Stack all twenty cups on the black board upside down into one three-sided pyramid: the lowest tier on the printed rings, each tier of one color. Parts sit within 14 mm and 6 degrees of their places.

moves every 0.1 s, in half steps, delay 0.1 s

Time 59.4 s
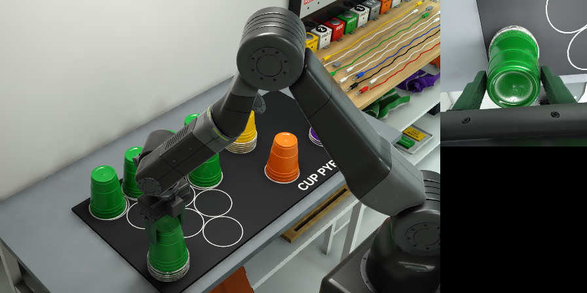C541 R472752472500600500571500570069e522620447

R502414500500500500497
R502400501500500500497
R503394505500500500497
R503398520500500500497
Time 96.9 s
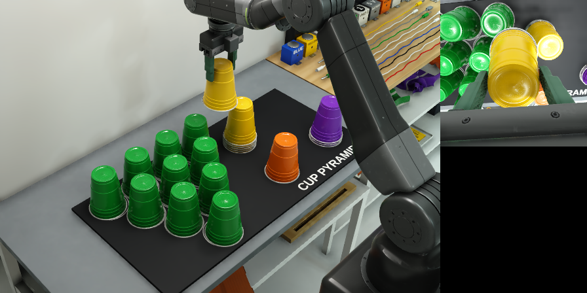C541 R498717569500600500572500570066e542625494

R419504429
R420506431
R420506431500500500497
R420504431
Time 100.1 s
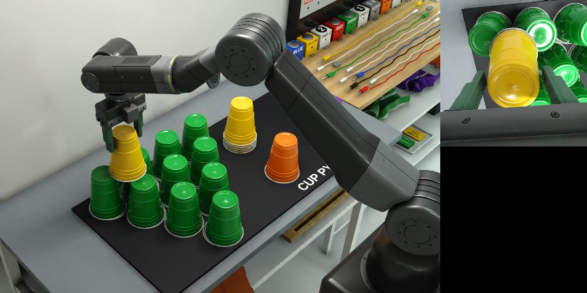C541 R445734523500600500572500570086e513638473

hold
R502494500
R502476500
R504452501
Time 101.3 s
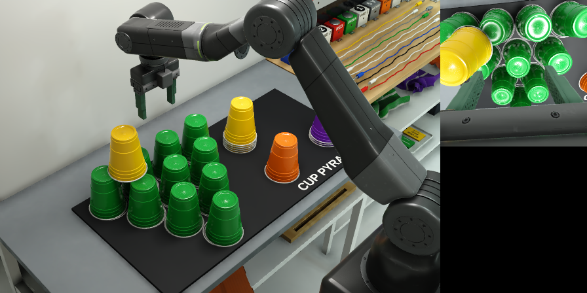C541 R468723543500600500572500570080e528628482

R584532566
R584532566
R582532567
R582532567
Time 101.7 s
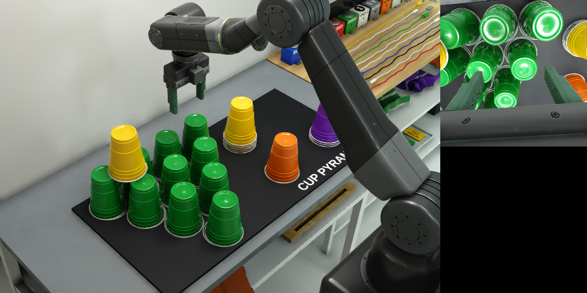C541 R486730558500600500571500570080e534629491

R582532567
R584532566
R582534567
R581532565
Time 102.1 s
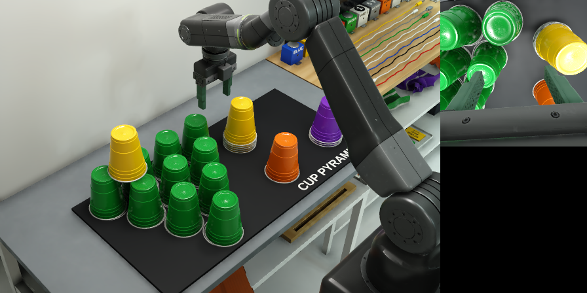C541 R503737573500600500572500570080e540633501

R574528558
R563524549
R546516536
R530510524
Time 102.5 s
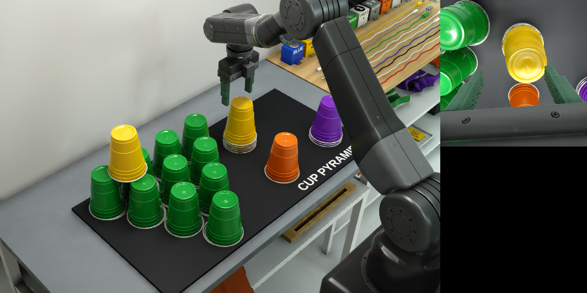C541 R517743585500600500572500570080e546637509

R515504511
hold
hold
hold
hold
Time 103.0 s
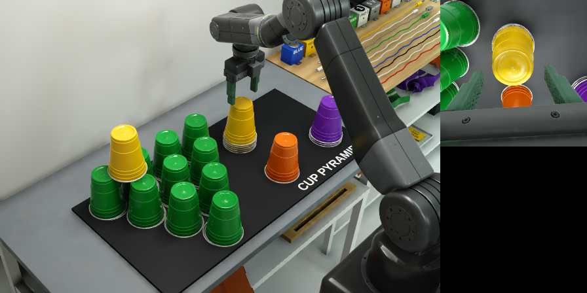C541 R519744586500600500572500570080e546638510

hold
R497498497
R497498495
hold
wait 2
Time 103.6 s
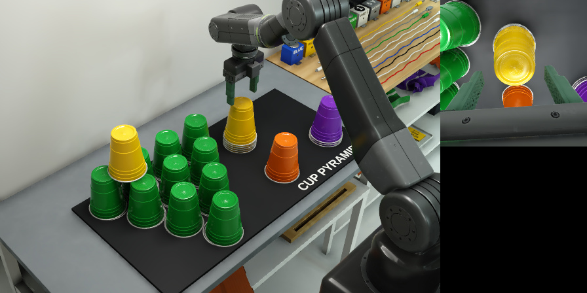C541 R518744585500600500572500570080e546638510

R502528500500500500497
R502558500
R502564500
R502546500500500500497
R501524498
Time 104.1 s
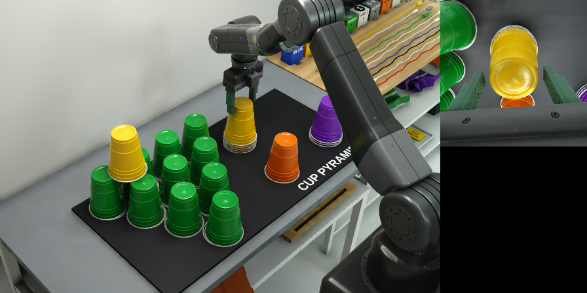C541 R518756586500600499572500570074e544644514

hold
hold
R500498498502500500497
hold
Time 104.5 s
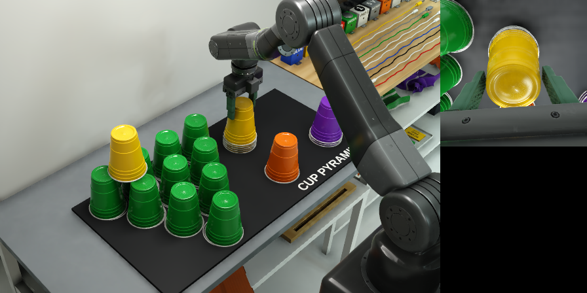C541 R518757585500600500572500570071e544645514

R500498498500500500497
hold
R501494498500500500497
R501478498
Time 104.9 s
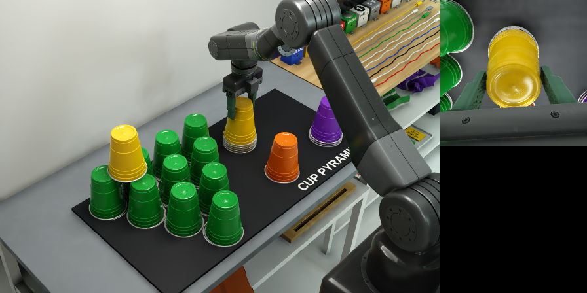C541 R518757585500600500572500570070e544644514

R501456498500500500497
R500432498500500500497
R500414500500500500497
R500402498500500500497
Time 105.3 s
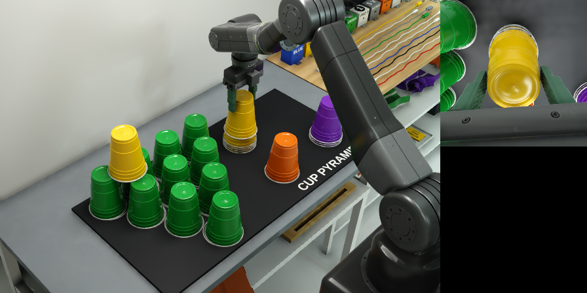C541 R518746586500600500572500570068e546638510

R499398494500500500497
R489402480500500500497
R475414463500500500497
R459440440500500500497
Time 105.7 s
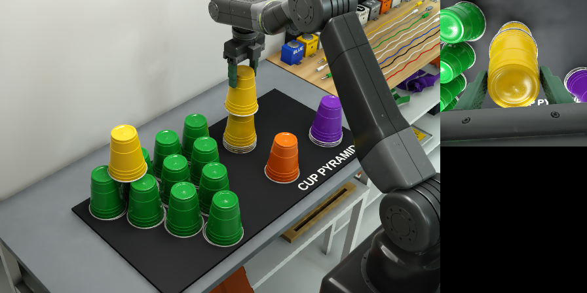C541 R516723582500600500572500570067e549628503

R446466422
R440488414500500500497
R440498412
R440504412
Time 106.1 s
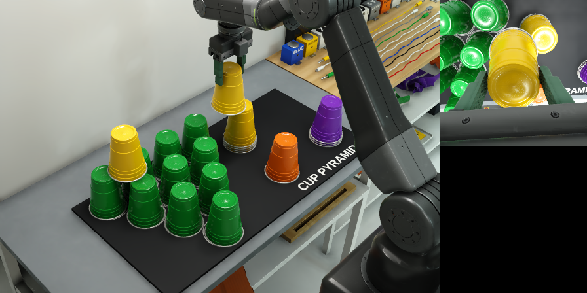C541 R504719564500600500572500570066e545621491

R440506412500500500497
R442508411
R442508413
R442510413
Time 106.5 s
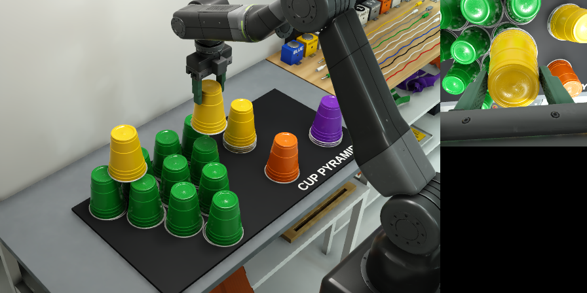C541 R491721546501600500572499570066e540618481

R440512414
R440514414
R443516415
R448520420
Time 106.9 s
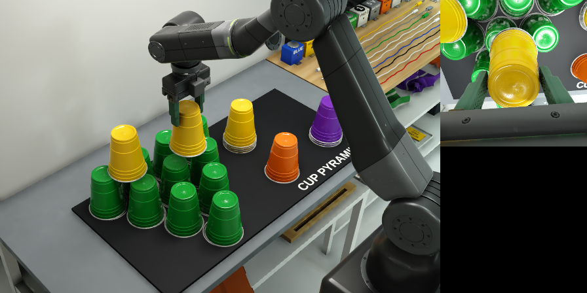C541 R477724527501600500572499570066e534617472

R455524431
R468526452
R483524473
R496514491
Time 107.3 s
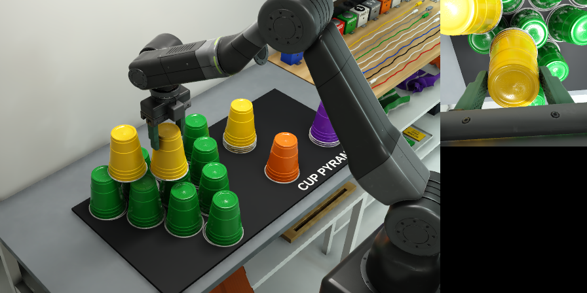C541 R470730516501600500572499570066e529619468

R501502498
hold
hold
hold
hold
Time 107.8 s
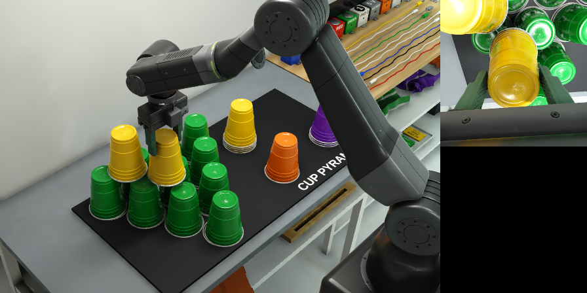C541 R470731516500600500572500570066e529619468

R504498501
hold
R504498501
hold
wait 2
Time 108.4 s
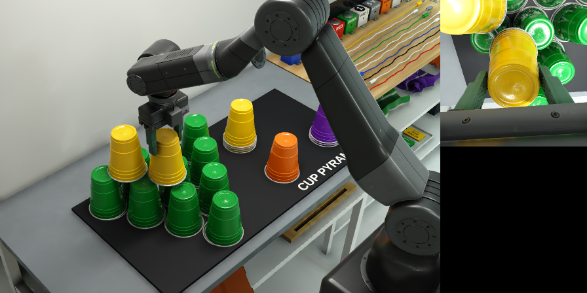C541 R470731516500600500572500570066e529619468

R502510500
R502522500
R502520500
R502510500500500500520
hold
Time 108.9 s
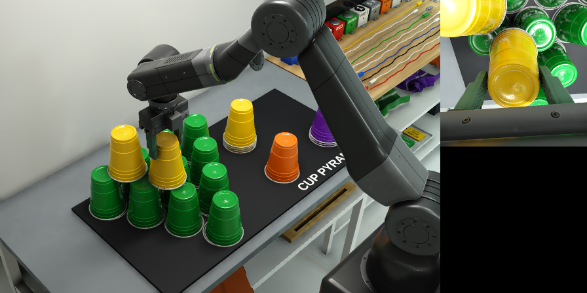C541 R470734516501600500572500570066e528621469

hold
hold
hold
hold
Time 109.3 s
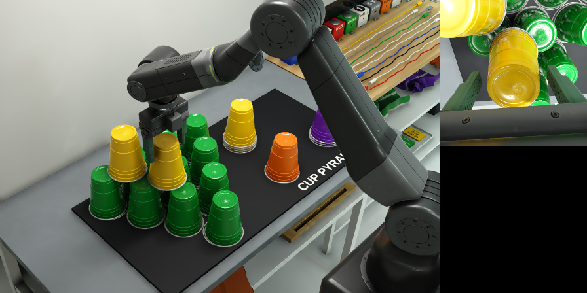C541 R470734516501600500572500570086e528621469

R502494500
R502474500
R504452501
R511434510
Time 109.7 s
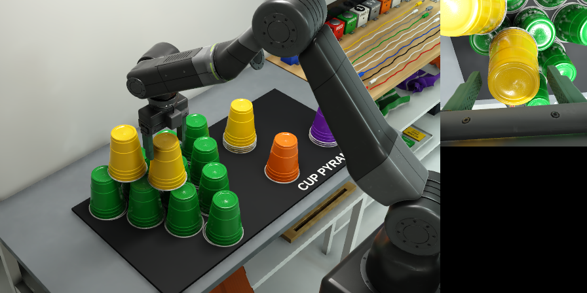C541 R470729516501600500572499570086e530619468

R521428526500500500497
R540452554
R556486577
R564514587500500500497
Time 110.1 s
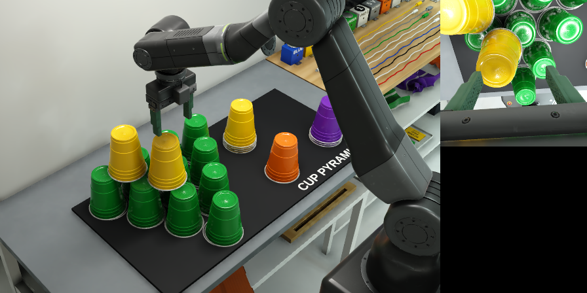C541 R477720527501600500572500570083e536616471

R564528587
R564534585
R562536586
R564540585
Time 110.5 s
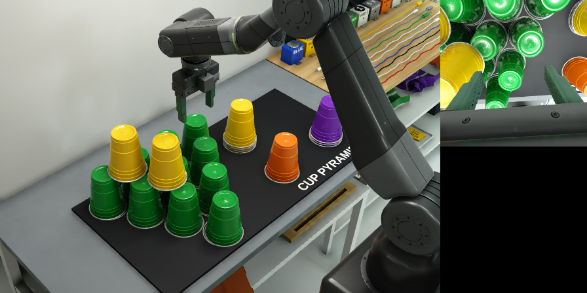C541 R491727546500600500571500570080e538620483

R563540583
R561538584
R561538584
R561538584
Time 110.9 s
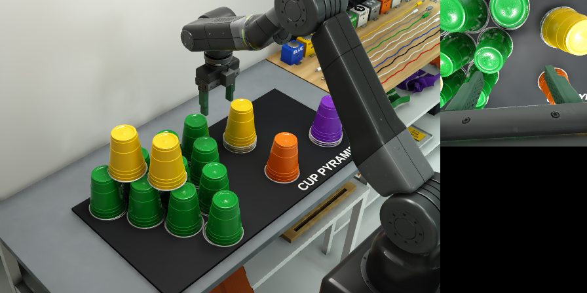C541 R505737567500600500571500570080e541627496

R561538582
R555534575
R546530563
R534522545
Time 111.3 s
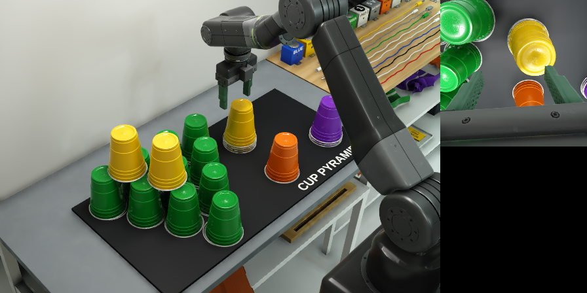C541 R515744581500600500571500570080e545636508

R524514529
R512504514
R505500503
hold
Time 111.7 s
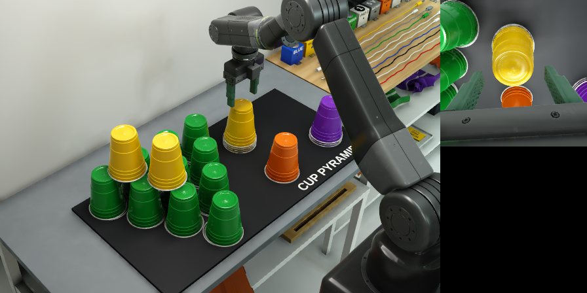C541 R519746586500600500571500570080e546639511

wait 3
R499498496
R497498497
hold
hold
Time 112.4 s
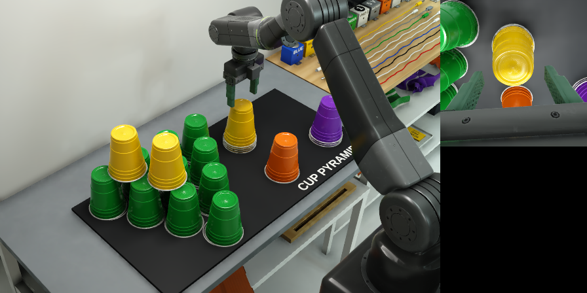C541 R518746586500600500572500570080e546639511

hold
R501528496500500500497
R501558496
R501564498
R501546498500500500497
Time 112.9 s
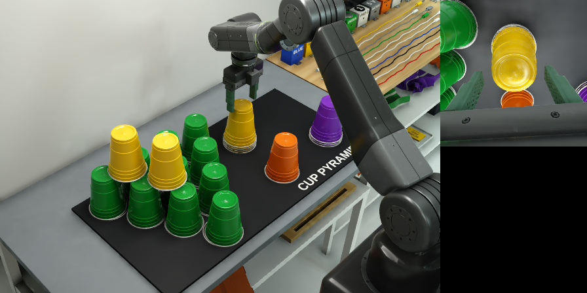C541 R518754585501600500571500570077e544644513

R501524498
hold
hold
R501498498500500502497
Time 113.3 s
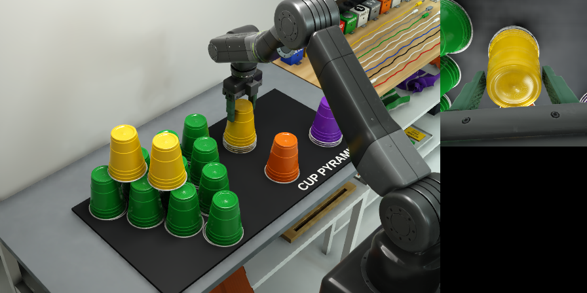C541 R518759585501600500571500570074e544646514

R501498498
R501498498500500500497
R500498498
R500494498500500500497
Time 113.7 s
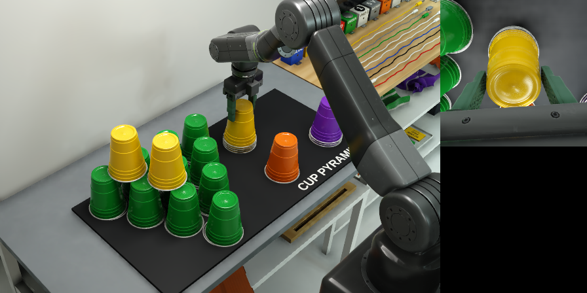C541 R518759585500600500572500570070e544646514

R500476498500500500497
R501454498
R500428498500500500497
R501410498500500500497
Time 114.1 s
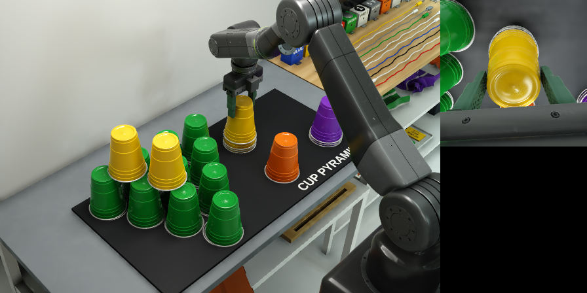C541 R518750585500600499572500570069e545641512

R500394498500500500497
R498390492500500500497
R491400469500500500497
R484416442500500500497
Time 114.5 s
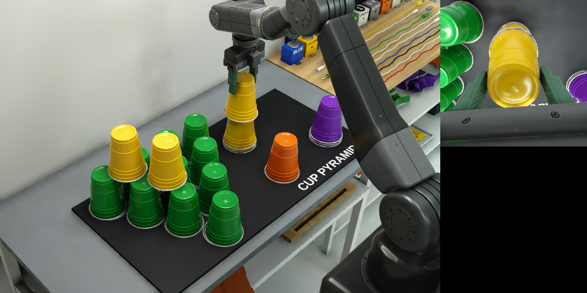C541 R518728583500600500572500570067e549630505

R476444415500500500497
R469468398
R466486391500500500497
R467494391
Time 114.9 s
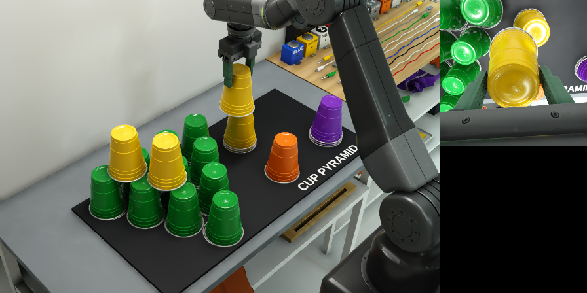C541 R512720566500600500572500570067e549617490

R467500391500500500497
R467502391
R467502389
R467504391498500500497
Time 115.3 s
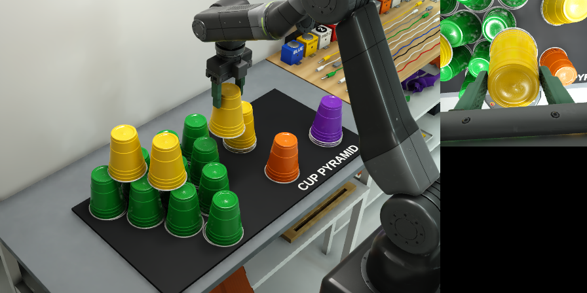C541 R504720539500600501572500570066e549610476

R468510393
R470516394
R472526402
R476532415
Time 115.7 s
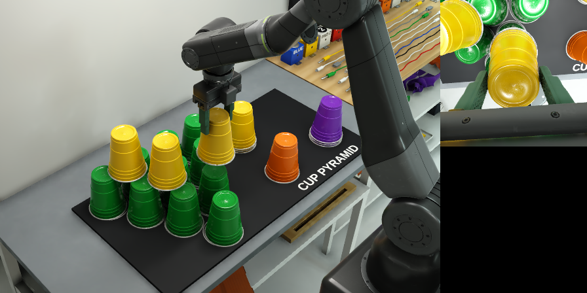C541 R498723519500600500572500570066e547607465

R484536442
R493534469
R499520488
hold
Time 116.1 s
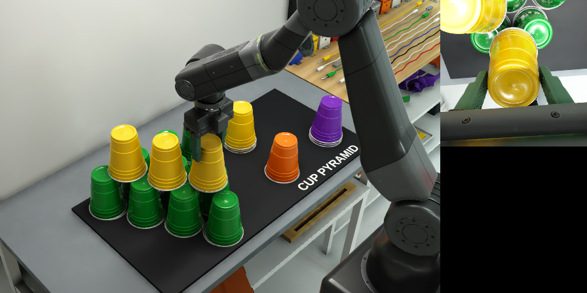C541 R495731509500600500572500570066e544608463

R502498500500500500500
hold
R502502501
R504510501
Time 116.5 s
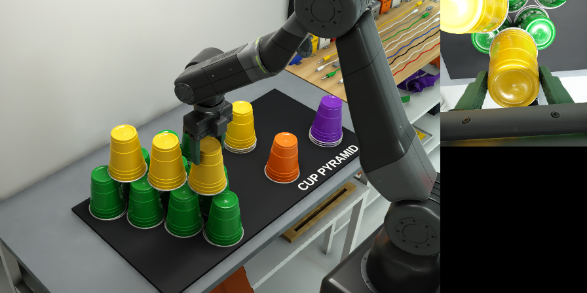C541 R495731509500600500572500570066e544608463

R504518501
R502516501
R502510501500500500520
hold
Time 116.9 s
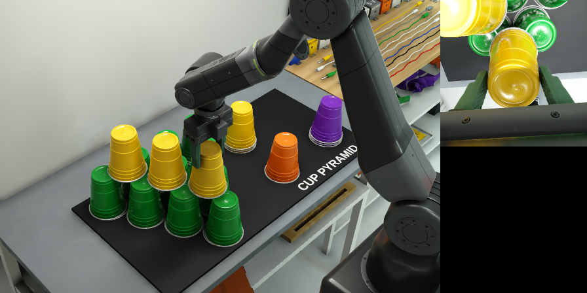C541 R495734509500600500572500570066e542609464

hold
hold
hold
hold
R501494498
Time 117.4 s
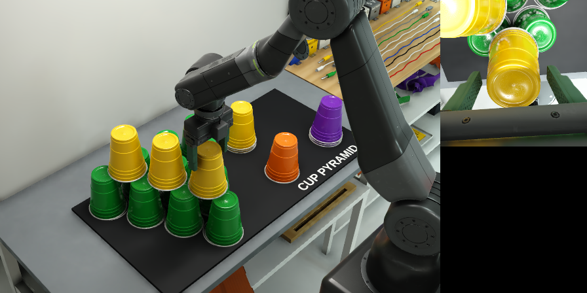C541 R495734509500600500572500570086e542609464

R501476498
R502454501
R507434511
R510430526500500500497
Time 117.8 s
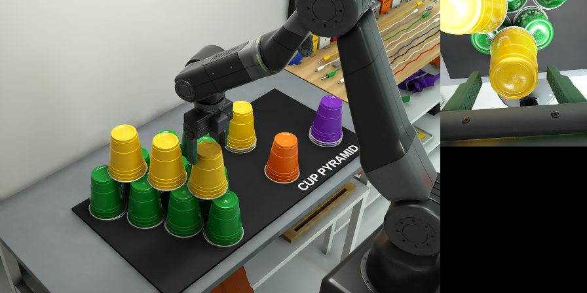C541 R495726510500600500572500570086e546606462

R519454555
R528488584
R532516597500500500497
R532530599
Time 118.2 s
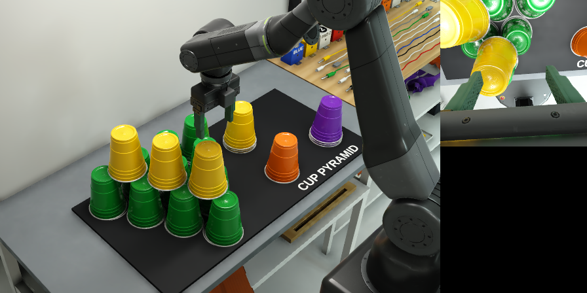C541 R500721526500600500572500570080e548608470

R531536595
R531538593
R531540593
R531542595
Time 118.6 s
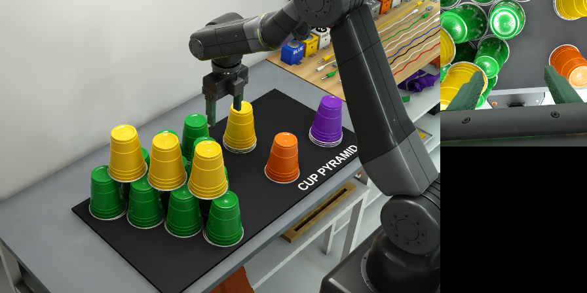C541 R507731550500600499571500570080e546616484

R531542593
R531542593
R531540593
R530540591
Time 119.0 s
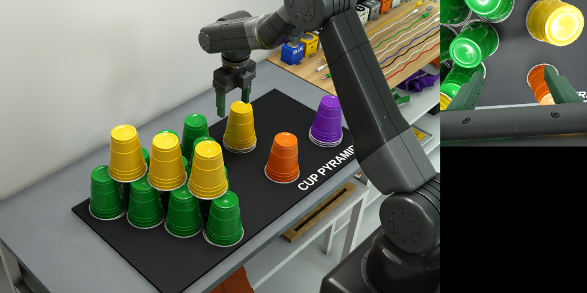C541 R514740570500600499571500570080e545627499

R528536582
R523532571
R517522552
R512514534
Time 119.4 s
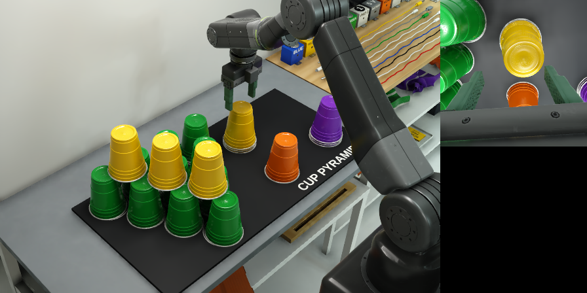C541 R518747583500600499571500570080e546638510

R506506515
hold
hold
R499526496500500500497
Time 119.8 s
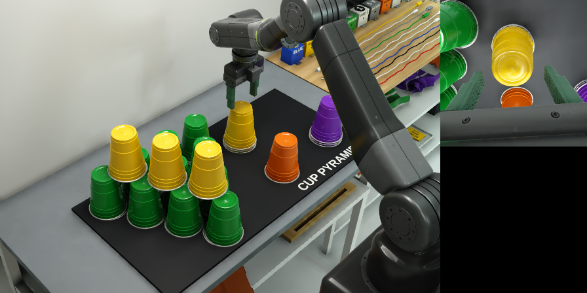C541 R518748586500600500571500570080e546640512

R497556497
R497562497
R499546496502500500497
R501524496
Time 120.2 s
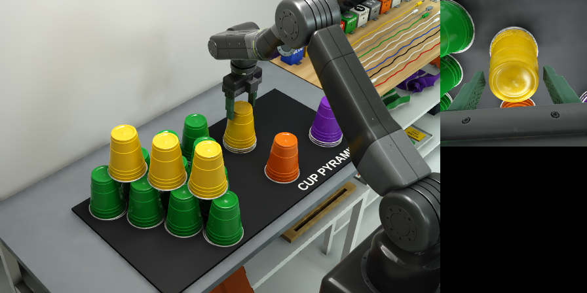C541 R518760585500600500571500570074e543646515

hold
hold
R501500498500500500497
hold
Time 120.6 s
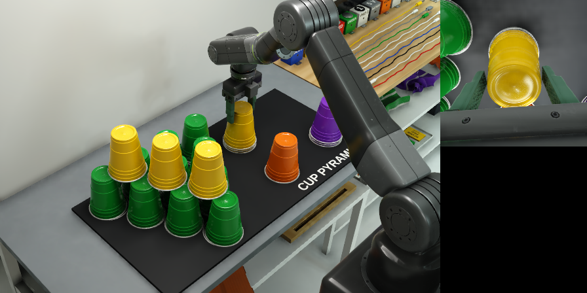C541 R518760585500600500571500570071e543646515

R500498498500500500497
R500498498
R501494498500500500497
R501478498
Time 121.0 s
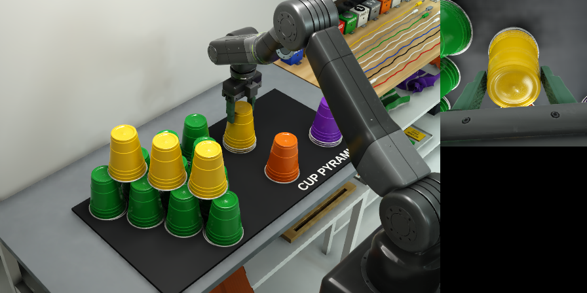C541 R518760585501600500571500570070e543646515

R500456498500500500497
R500432498
R500414498500500500497
R497400497500500500497
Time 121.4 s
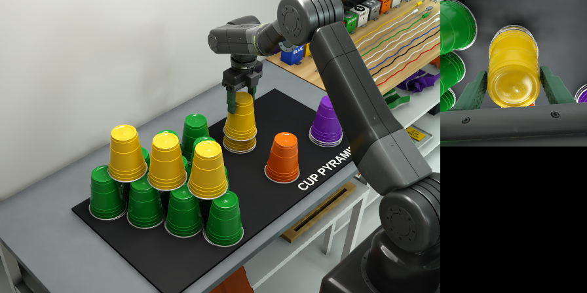C541 R518747585500600500571500570068e545639511

R494396491500500500497
R484396483500500500497
R471402474500500500497
R453416460500500500497
